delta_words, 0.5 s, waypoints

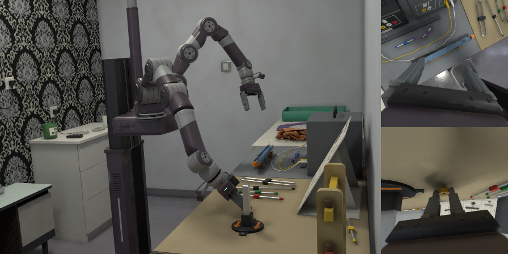R 155 507 1443, 67 75 5, -7 0 100, 24. L 303 269 2196, 16 91 -39, -84 -9 -54, 94. Base. Camera 535, -1 16 99, 100 6 0

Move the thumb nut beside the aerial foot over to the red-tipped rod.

R left 2 up 32 away 12 cw 6 tipleft 7 close 24 L right 0 tipaway 0
